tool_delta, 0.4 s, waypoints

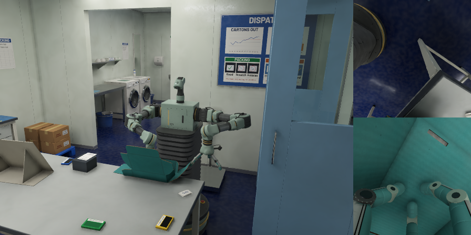R -161 801 1557, 0 100 0, 28 0 96, 28, tips 0 -22 147, 19 11 147, -20 11 146. L 207 752 1580, 0 100 0, 70 0 -71, 142, tips 0 109 127, 95 -55 129, -94 -55 130. Base. Camera 1619, 0 26 97, 100 -1 0

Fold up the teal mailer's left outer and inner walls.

R501502511499500500504t500499501i501506502m499502501 L455463454500500521500t500500500i500500500m498499498 B500500500
